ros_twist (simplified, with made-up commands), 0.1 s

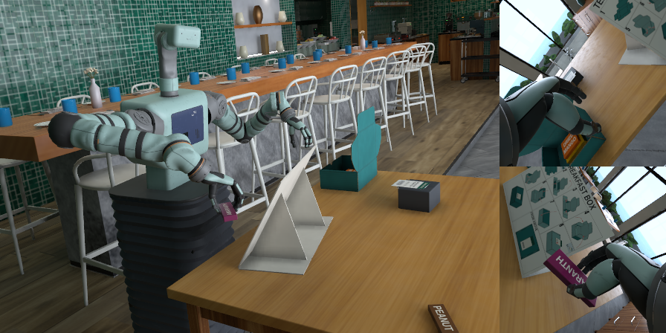R 456 -352 212, 6 4 -100, 74 67 7, 30, tips 13 16 105, 18 59 105, 3 59 105. L 359 361 204, 8 -2 -100, -96 25 -8, 50, tips 12 -8 105, 18 -70 105, 4 -70 105. Base. Camera 1120 -1356 642, -49 83 -26, 87 48 -10

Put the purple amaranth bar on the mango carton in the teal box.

right_twist: {linear: {x: -0.141, y: 0.138, z: 0.042}, angular: {x: 0.02, y: -0.03, z: -0.67}}
right_gripper: {position: 0.016}
right_thumb: {thumb_x: 0.000, thumb_y: 0.000, thumb_z: 0.000}
right_index: {index_x: 0.000, index_y: 0.000, index_z: 0.000}
right_middle: {middle_x: 0.000, middle_y: 0.000, middle_z: 0.000}
left_twist: {linear: {x: 0.000, y: 0.000, z: 0.000}, angular: {x: 0.00, y: 0.00, z: 0.00}}
left_gripper: {position: 0.050}
left_thumb: {thumb_x: 0.000, thumb_y: 0.000, thumb_z: 0.000}
left_index: {index_x: 0.000, index_y: 0.000, index_z: 0.000}
left_middle: {middle_x: 0.000, middle_y: 0.000, middle_z: 0.000}
cmd_vel: {linear: {x: 0.000, y: 0.000}, angular: {z: 0.00}}
